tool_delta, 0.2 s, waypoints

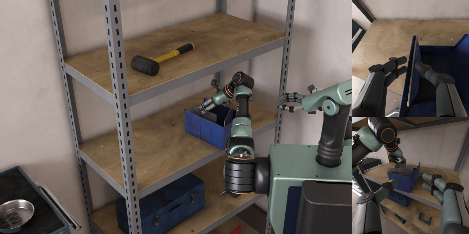R 425 945 1664, -92 14 37, 37 0 93, 52, tips 0 -35 145, 12 34 147, -12 34 146. L 93 996 1709, -66 70 27, 58 25 77, 16, tips 0 19 145, 12 -15 147, -12 -14 146. Camera 1153, -2 52 86, 100 3 0

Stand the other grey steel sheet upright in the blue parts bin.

R500501500502500500499t500501499i500500500m500500500 L513485480502516496497t500498500i500501500m500500500
